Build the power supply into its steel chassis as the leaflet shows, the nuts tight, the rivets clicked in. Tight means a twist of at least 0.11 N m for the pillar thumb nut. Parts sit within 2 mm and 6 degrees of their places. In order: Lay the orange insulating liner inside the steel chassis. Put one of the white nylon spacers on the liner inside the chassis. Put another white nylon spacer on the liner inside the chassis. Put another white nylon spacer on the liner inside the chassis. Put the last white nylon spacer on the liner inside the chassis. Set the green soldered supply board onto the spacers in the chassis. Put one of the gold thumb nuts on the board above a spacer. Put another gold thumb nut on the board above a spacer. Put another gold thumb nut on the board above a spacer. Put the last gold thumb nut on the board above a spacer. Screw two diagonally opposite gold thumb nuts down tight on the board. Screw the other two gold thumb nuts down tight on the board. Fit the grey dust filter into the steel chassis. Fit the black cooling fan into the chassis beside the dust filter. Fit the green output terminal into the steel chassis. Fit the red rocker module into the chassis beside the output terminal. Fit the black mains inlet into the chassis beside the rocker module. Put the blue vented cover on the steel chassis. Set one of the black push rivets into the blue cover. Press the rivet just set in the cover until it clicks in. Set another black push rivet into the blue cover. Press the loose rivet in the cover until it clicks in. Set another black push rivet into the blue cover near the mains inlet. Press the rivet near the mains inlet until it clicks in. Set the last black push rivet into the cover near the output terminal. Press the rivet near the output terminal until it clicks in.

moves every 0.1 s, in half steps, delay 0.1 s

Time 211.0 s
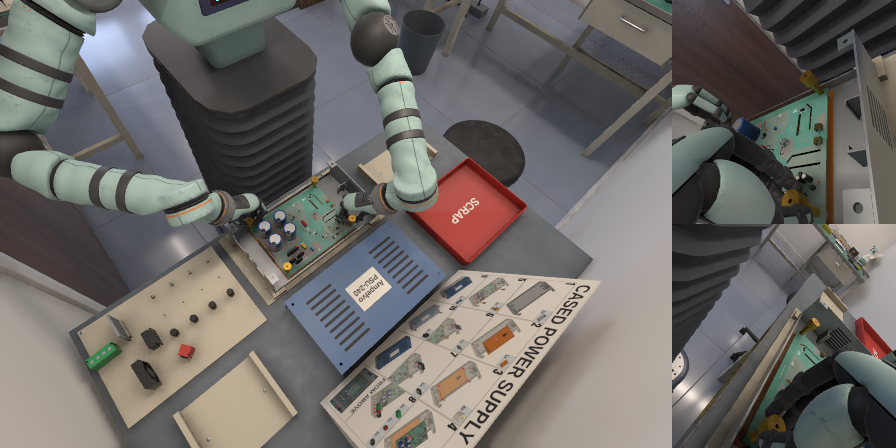C561 R469668346500600500582500557008t512528604i518549605m503549605e382615347 L527669349500600499598500480008t513472604i517450605m503453605e531597406

Rt500499500i500501500m500501500 Lt501500500i500499500m500501500e511504504
R500496502500486500500e509506496 L499496504500486500500t501501500m499500500
R500494502500466500500t500499500i500502500m500502500 L499494504500468500500t501501500i500498500m500498500
R501494504500456500500t500498500i500502500m500502500 L501492506500456500500t500502500i500498500m500497500
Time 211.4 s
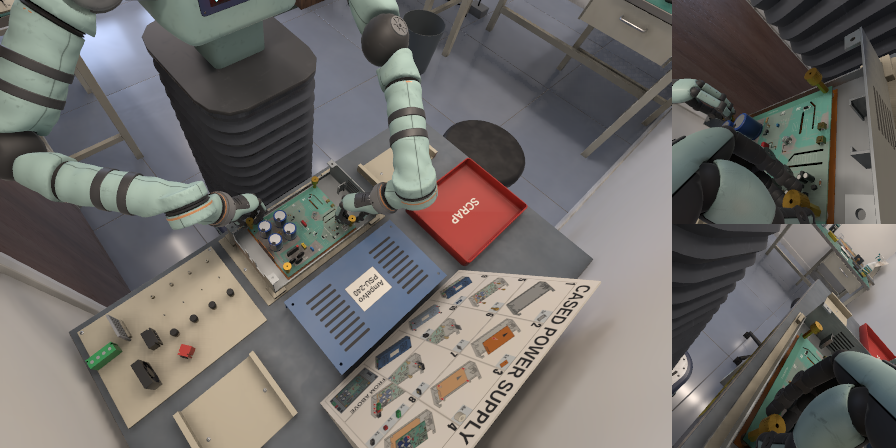C561 R469668346500600500577500563011t512527604i518551605m503550605e382615347 L527669349501600500599499488011t514474605i518449606m503452605e537599409

R498494502500454500500t500497500i500503500m500503500 L499492504498452502500t500503500i500497500m500496500
R498494502500452500500t500497500m500503500 L499492504498452502500i500496500m500494500e542524549
R500494502498432500500 L500494502500432500500t499501500i500497500e547524560
R500496502498404500500t500499500i500501500m500502500 L500496500500404500500m501497500
